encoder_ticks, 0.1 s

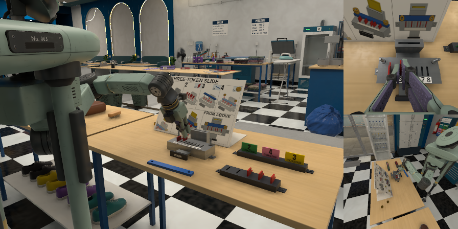R joints -20 103 75 131 104 91 -87, 581 -310 84, 50 -23 -84, -41 -91 0, 3. Torso joints 573. Base. Camera -380 -508 415, 94 24 -26, 24 -97 -3
1816,3219,2901,3535,3228,3085,1060,3,573,0,0,2048

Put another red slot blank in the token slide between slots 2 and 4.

1815,3214,2912,3540,3239,3081,1054,0,573,0,0,2048
